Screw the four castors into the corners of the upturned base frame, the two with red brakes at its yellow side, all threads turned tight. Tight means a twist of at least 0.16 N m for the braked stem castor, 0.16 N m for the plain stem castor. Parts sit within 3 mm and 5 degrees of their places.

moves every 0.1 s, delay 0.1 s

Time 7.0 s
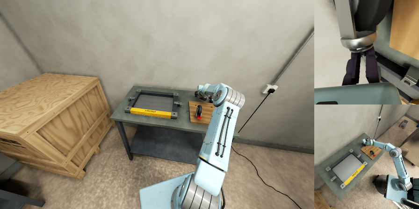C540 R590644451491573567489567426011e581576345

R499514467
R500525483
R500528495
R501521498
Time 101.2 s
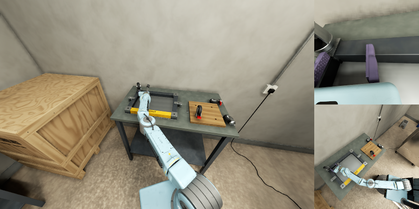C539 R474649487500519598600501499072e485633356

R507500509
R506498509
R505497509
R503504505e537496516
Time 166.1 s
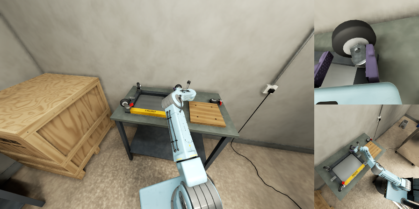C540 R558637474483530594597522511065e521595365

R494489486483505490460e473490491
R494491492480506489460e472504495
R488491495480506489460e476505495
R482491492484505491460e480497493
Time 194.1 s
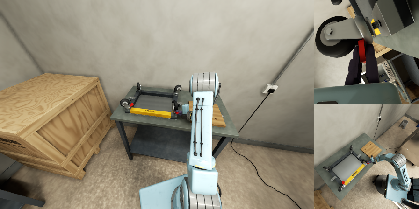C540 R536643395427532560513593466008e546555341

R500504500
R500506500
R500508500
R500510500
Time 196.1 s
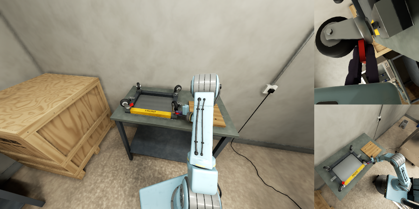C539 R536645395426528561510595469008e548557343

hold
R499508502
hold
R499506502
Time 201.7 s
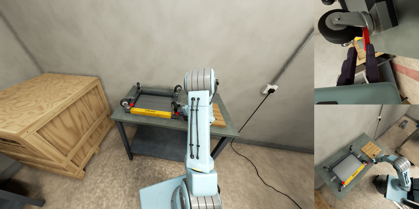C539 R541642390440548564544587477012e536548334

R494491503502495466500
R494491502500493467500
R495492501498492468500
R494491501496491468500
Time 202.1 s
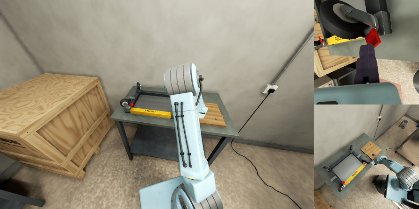C539 R538638391464570562582555485000e518541323

R492490502495490469500e462499477
R489489502494490472500e461504480
R484489503494491476500e462507484
R476492511496495486500
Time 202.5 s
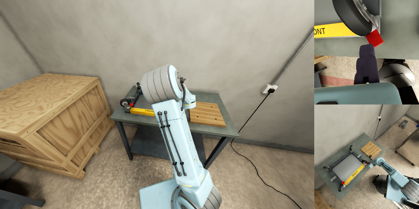C540 R535634391491584553599513497000e502541313

R471497520
R479499530
R493498536
R511500536
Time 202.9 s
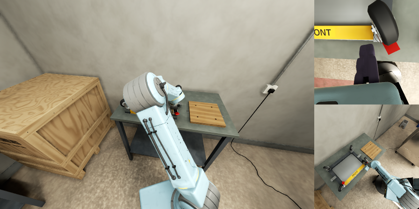C539 R526631400499586550600500501000e491546313

R525500529
R535500513
R539500497
R533502480e517491499
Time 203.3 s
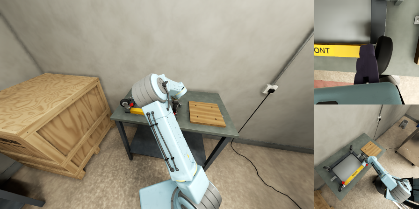C540 R534631411499587550600500501000e496551324

R522502469
R505503463
R489502464
R473501473
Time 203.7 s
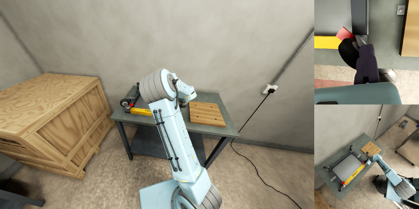C540 R543632400499586550600501501000e501545320

R464500486
R462500504
R467499519e476514503
R480499532
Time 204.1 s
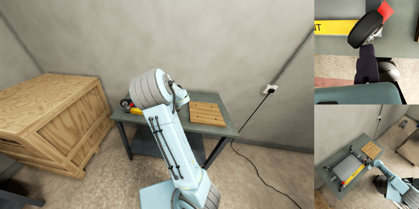C539 R530632394499586550600500501000e495542311

R494499538
R514499535
R527499527
R536500512
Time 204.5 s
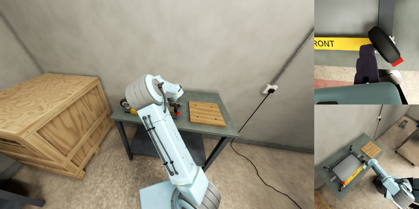C540 R527631408499587550600500501000e492550320

R539501496
R532502479
R521502467
R503502462
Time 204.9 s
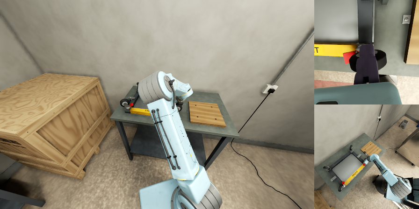C540 R542632407499586550600500501000e500548324

R486501465e493486472
R471501475
R463501488
R463500506
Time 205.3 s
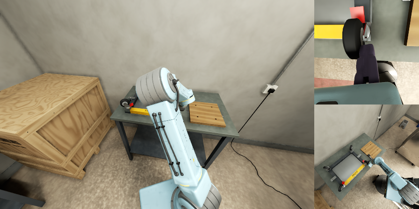C539 R538632393499586550600501501000e499542314

R468499521
R482499533
R497499538
R515499535
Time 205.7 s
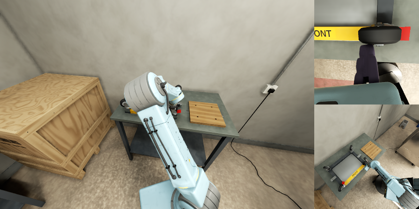C539 R525632400499587550600500501000e492546314

R528499526
R537500509e518503518
R539501493
R531501477
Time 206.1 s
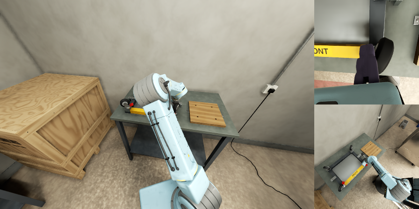C540 R535632411499587550600500501000e496551325

R519502467
R501502462
R485502464
R470501476
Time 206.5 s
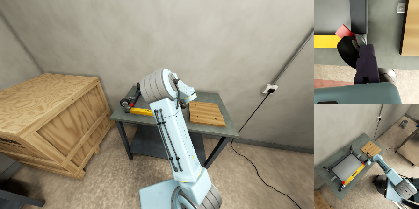C540 R543633399499586550600501501000e502544319

R462500491e479499480
R462500509
R469499523
R484499534
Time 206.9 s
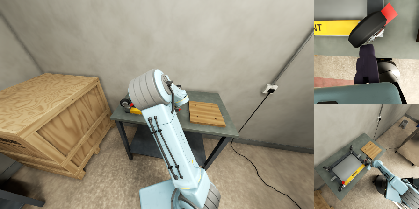C539 R529632394499586550600500501000e495543311

R499499537
R517499534
R531499524
R538500508
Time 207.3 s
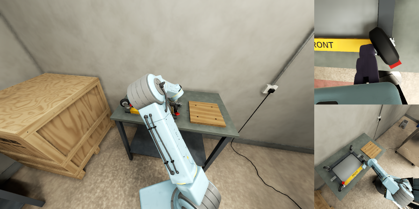C540 R528632408499587550600500501000e493550321

R538501491
R529502475e514488494
R516502465
R498502463
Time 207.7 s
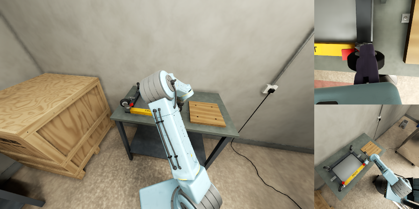C540 R543632406499586550600500501000e501548324

R483502467
R469501479
R462500493
R463499510
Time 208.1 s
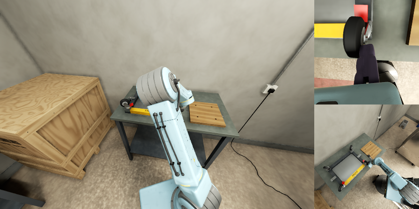C539 R537633393499586550600501501000e499542313

R471499523
R483499527e484517514
R493499524
R499500515
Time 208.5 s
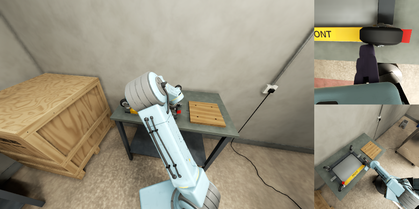C540 R525633400499587550600500501000e491546314

R501500506
hold
hold
hold
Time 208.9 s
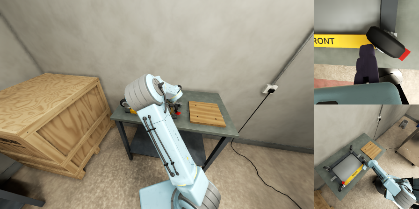C540 R524633404499587550600500501000e491548317

R502500502
R503499504
R504499505500500499500
R504499505
R504499506
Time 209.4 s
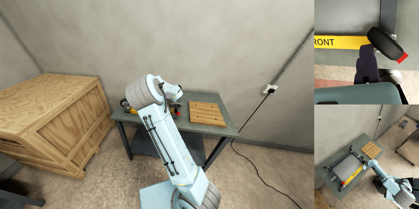C539 R525632405499587550600500502000e491549318

R504499506
R504499506
R504499507
R505499507
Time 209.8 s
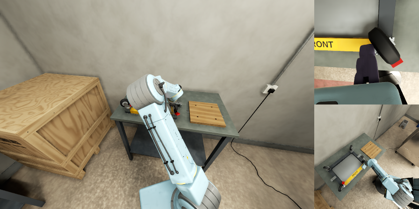C539 R526632407499587550600500502000e491550320

R506499506
R507500505
R507500506
R508500506
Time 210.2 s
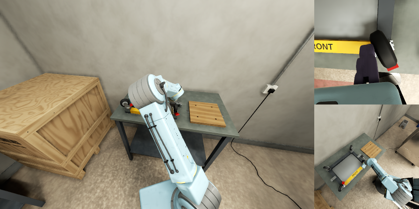C539 R528632409499587550600500502000e492550321

R501501500500500500500
R500500500
hold
hold
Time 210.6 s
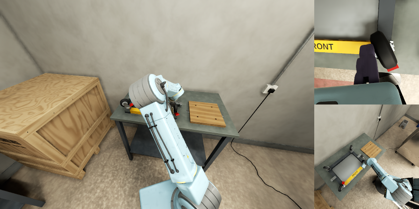C539 R527632409498587549600500503000e493550321

hold
hold
R499488495501501499500
R497475489
R496461486
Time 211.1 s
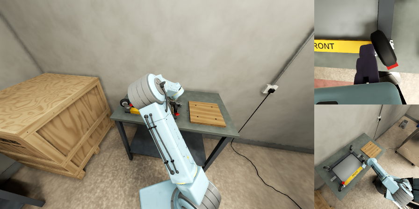C540 R527629407499587550600500502000e492549319

R498458488500500500540
R513462489500500500540
R530468489500500500540
R542480488500500500540
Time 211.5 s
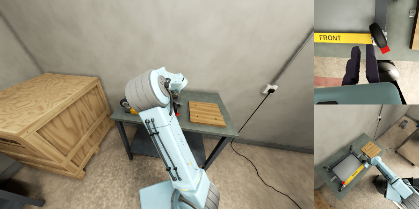C539 R530612402499586550600500502018e494542309

R547490487500500500540
R550495486500501500533e524492503
R550496486
R550496485
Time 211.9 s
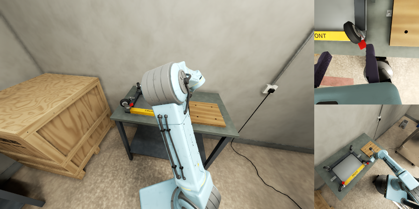C540 R550608396499586550600500501071e505537308

R550495486
R549495486
R548496486
R549496486
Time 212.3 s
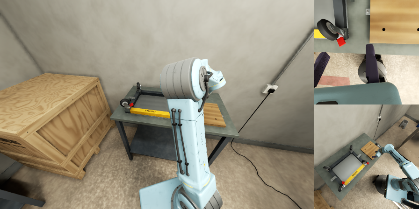C540 R572606390499586550600500501072e517534310

R547496487
R542496488
R533497490
R518499495
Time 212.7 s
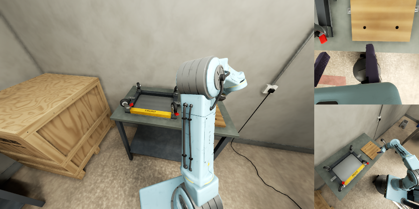C539 R590604384499586550600500501072e528534313

R506500499
R500500500
hold
hold
